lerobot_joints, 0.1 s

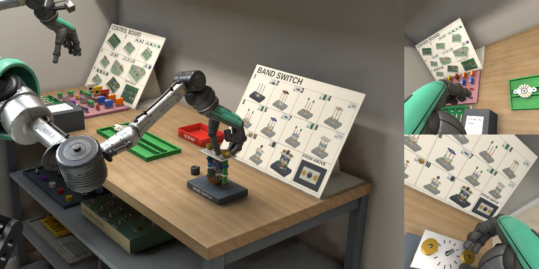R joints -44 58 79 104 60 -81 24, 317 -672 975, 0 1 -100, 70 -71 -1, 21, tips 16 30 124, 24 65 125, 6 67 125, -10 40 61, -21 40 55. L joints 121 13 -81 90 -105 95 -105, 506 -66 1128, 0 0 -100, -100 0 0, 96, tips 15 12 123, 21 -106 124, 4 -106 125, -13 -107 122, -28 -104 102. Torso joints 211. Base. Camera -989 -1151 1525, 87 36 -34, 39 -92 1
{"right_j1.pos": -43.6, "right_j2.pos": 58.1, "right_j3.pos": 78.5, "right_j4.pos": 104.0, "right_j5.pos": 60.3, "right_j6.pos": -80.7, "right_j7.pos": 24.3, "right_grip.pos": 22, "right_thumb_x.pos": 16.0, "right_thumb_y.pos": 29.8, "right_thumb_z.pos": 124.5, "right_index_x.pos": 24.1, "right_index_y.pos": 65.4, "right_index_z.pos": 125.1, "right_middle_x.pos": 6.4, "right_middle_y.pos": 67.2, "right_middle_z.pos": 125.2, "right_ring_x.pos": -9.6, "right_ring_y.pos": 40.0, "right_ring_z.pos": 60.8, "right_little_x.pos": -21.5, "right_little_y.pos": 39.5, "right_little_z.pos": 54.9, "left_j1.pos": 120.9, "left_j2.pos": 12.8, "left_j3.pos": -80.9, "left_j4.pos": 89.8, "left_j5.pos": -105.2, "left_j6.pos": 95.4, "left_j7.pos": -104.8, "left_grip.pos": 100, "left_thumb_x.pos": 15.0, "left_thumb_y.pos": 12.0, "left_thumb_z.pos": 123.1, "left_index_x.pos": 21.1, "left_index_y.pos": -105.7, "left_index_z.pos": 124.2, "left_middle_x.pos": 3.9, "left_middle_y.pos": -106.2, "left_middle_z.pos": 125.3, "left_ring_x.pos": -12.6, "left_ring_y.pos": -106.9, "left_ring_z.pos": 121.5, "left_little_x.pos": -28.2, "left_little_y.pos": -104.4, "left_little_z.pos": 102.2, "t1.pos": 210.9, "forward.pos": 0.0, "left.pos": 0.0, "turn_left.pos": 0.0}

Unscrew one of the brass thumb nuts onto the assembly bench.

{"right_j1.pos": -44.5, "right_j2.pos": 63.9, "right_j3.pos": 74.4, "right_j4.pos": 106.1, "right_j5.pos": 46.8, "right_j6.pos": -92.9, "right_j7.pos": 58.7, "right_grip.pos": 16, "right_thumb_x.pos": 15.0, "right_thumb_y.pos": 33.4, "right_thumb_z.pos": 124.4, "right_index_x.pos": 24.0, "right_index_y.pos": 62.3, "right_index_z.pos": 125.1, "right_middle_x.pos": 6.4, "right_middle_y.pos": 63.1, "right_middle_z.pos": 125.2, "right_ring_x.pos": -9.6, "right_ring_y.pos": 40.0, "right_ring_z.pos": 65.8, "right_little_x.pos": -21.5, "right_little_y.pos": 38.5, "right_little_z.pos": 59.9, "left_j1.pos": 120.9, "left_j2.pos": 12.8, "left_j3.pos": -81.0, "left_j4.pos": 89.9, "left_j5.pos": -105.2, "left_j6.pos": 95.3, "left_j7.pos": -104.8, "left_grip.pos": 100, "left_thumb_x.pos": 15.0, "left_thumb_y.pos": 12.0, "left_thumb_z.pos": 123.1, "left_index_x.pos": 21.1, "left_index_y.pos": -105.7, "left_index_z.pos": 124.2, "left_middle_x.pos": 3.9, "left_middle_y.pos": -106.2, "left_middle_z.pos": 125.3, "left_ring_x.pos": -12.6, "left_ring_y.pos": -106.9, "left_ring_z.pos": 121.5, "left_little_x.pos": -28.2, "left_little_y.pos": -104.4, "left_little_z.pos": 102.2, "t1.pos": 211.4, "forward.pos": 0.1, "left.pos": -0.2, "turn_left.pos": 0.0}
